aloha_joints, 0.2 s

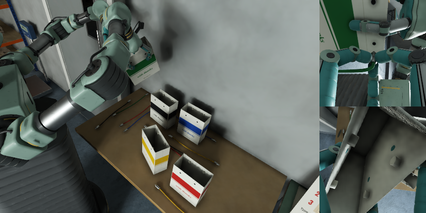R joints 127 16 -96 82 -102 94 -49, 564 0 1337, 41 20 -89, 1 -98 -22, 75, tips 0 -52 146, 37 20 146, -38 20 146. L joints 100 46 -72 87 -56 76 -64, 515 91 1372, -1 -94 -34, 8 -34 94, 6, tips 0 12 133, 10 -5 133, -9 -4 132. Torso joints 451. Base. Camera 227 -730 1801, 40 62 -68, 87 -49 6
[1.745, 0.803, -1.250, 1.517, -0.975, 1.332, -1.114, 0.04, 0.000, 0.012, 0.133, 0.010, -0.005, 0.133, -0.009, -0.004, 0.132, 2.210, 0.284, -1.672, 1.433, -1.775, 1.635, -0.853, 0.53, 0.000, -0.052, 0.146, 0.037, 0.020, 0.146, -0.038, 0.020, 0.146, 0.451, 0.000, 0.000, 0.000]

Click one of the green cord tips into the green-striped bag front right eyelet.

[1.745, 0.802, -1.250, 1.517, -0.976, 1.330, -1.113, 0.06, 0.000, -0.005, 0.119, -0.015, 0.008, 0.109, 0.014, 0.008, 0.110, 2.212, 0.275, -1.670, 1.423, -1.775, 1.636, -0.855, 0.42, 0.000, -0.042, 0.145, 0.033, 0.014, 0.145, -0.035, 0.015, 0.145, 0.451, 0.000, 0.000, 0.000]
